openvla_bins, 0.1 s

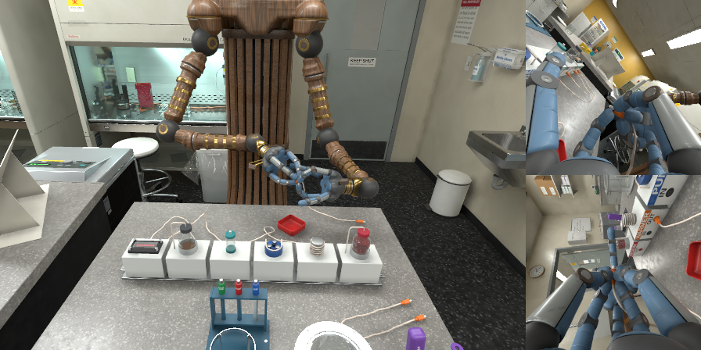R 126 12 1210, 57 54 -62, 54 33 78, 7, tips 0 -13 179, 13 1 180, 0 14 178, -13 0 179. L 129 31 1188, -99 -7 -13, 13 -81 -57, 6, tips 0 13 162, 116 0 177, 0 -12 162, -115 0 177. Base. Camera 812, 2 -88 -47

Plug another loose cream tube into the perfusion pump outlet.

128 128 128 128 128 128 0 128 129 127 126 128 126 128 127 127 129 128 127 128 128 128 128 128 128 9 128 128 128 128 128 128 128 126 128 128 128 128 128 128 128
